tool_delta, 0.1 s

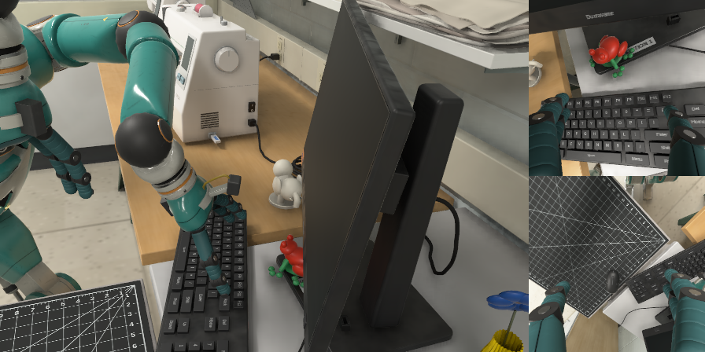R -244 291 448, 0 100 0, 43 0 90, 126, tips 0 -75 146, 12 74 147, -12 74 147. L -41 468 637, 46 87 20, -6 25 -97, 126, tips 0 75 146, 12 -74 147, -12 -74 147. Camera 535, 2 47 88, 100 -3 0

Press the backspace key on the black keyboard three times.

R500500500 L511486469500500500500t500500500
